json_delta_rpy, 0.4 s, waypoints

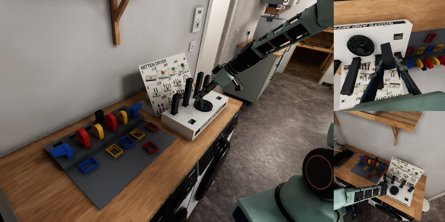R 574 48 201, 38 38 -84, -71 70 0, 33. Base. Camera -52 450 604, 76 -29 -58, -29 -95 9

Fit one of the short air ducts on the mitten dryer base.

{"arm": {"position": {"x": 75.0, "y": -134.7, "z": 2.9}, "rotation": {"roll": 8.1, "pitch": -8.1, "yaw": -7.3}, "grip": 0.00}, "base": {"forward": -0.1, "left": -0.1, "turn_left": 0.0}}
